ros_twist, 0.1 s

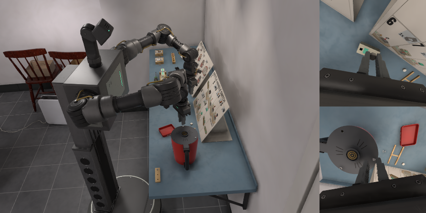R 456 58 230, 0 0 -100, -63 77 0, 19. L 459 503 122, 0 0 -100, 58 -82 0, 16. Base. Camera 623 -1080 1219, -19 77 -61, 98 19 -7

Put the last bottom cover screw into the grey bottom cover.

right_twist: {linear: {x: -0.077, y: -0.116, z: 0.050}, angular: {x: 0.00, y: 0.00, z: 1.61}}
right_gripper: {position: 0.023}
left_twist: {linear: {x: 0.000, y: 0.000, z: 0.000}, angular: {x: 0.00, y: 0.00, z: 0.00}}
left_gripper: {position: 0.009}
cmd_vel: {linear: {x: 0.000, y: 0.000}, angular: {z: 0.00}}
